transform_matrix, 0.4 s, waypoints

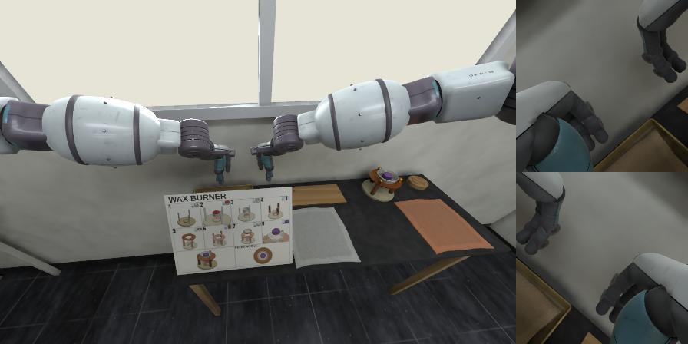R 678 -84 226, -3 0 -100, 98 19 -3, 50, tips 21 23 153, 30 93 155, 6 93 155. L 675 86 227, -2 0 -100, -98 18 2, 50, tips 21 -23 153, 30 -93 155, 6 -93 155. Base. Head -5 42. Camera 159 -7 692, 74 -6 -67, -9 -100 0
right matrix: -0.192 0.981 -0.030 0.678 0.981 0.192 -0.004 -0.084 0.002 -0.030 -1.000 0.226; gripper: 0.050; thumb: 0.021 0.023 0.153; index: 0.030 0.093 0.155; middle: 0.006 0.093 0.155
left matrix: -0.178 -0.984 -0.021 0.675 -0.984 0.178 0.003 0.086 0.001 0.022 -1.000 0.227; gripper: 0.050; thumb: 0.021 -0.023 0.153; index: 0.030 -0.093 0.155; middle: 0.006 -0.093 0.155
base: 0.000 0.000 0.000
head: -0.087 0.733

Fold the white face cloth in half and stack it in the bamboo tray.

right matrix: -0.183 0.983 -0.030 0.678 0.983 0.183 -0.003 -0.084 0.002 -0.030 -1.000 0.225
left matrix: -0.178 -0.984 -0.022 0.675 -0.984 0.178 0.003 0.086 0.001 0.022 -1.000 0.226; index: 0.030 -0.092 0.155; middle: 0.006 -0.092 0.155
base: -0.004 -0.065 -0.002
